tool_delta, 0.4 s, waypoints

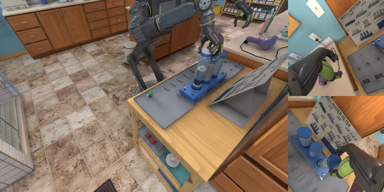R 302 332 624, -14 98 11, 84 17 -52, 51, tips 16 12 125, 24 78 125, 6 77 125, -10 43 56, -22 42 51. L 655 331 1010, 2 100 -3, -63 4 78, 41, tips 15 -19 124, 23 -74 126, 6 -75 126, -10 -40 66, -22 -39 60. Base. Camera 1379, -2 70 71, 100 3 0

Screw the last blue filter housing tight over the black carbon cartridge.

R498508547500500500486t501521497i499488498m500489497r500500500l500500500 L500500500500500500499t500501500i500499500m500500500r500500500l500500499 B500500500
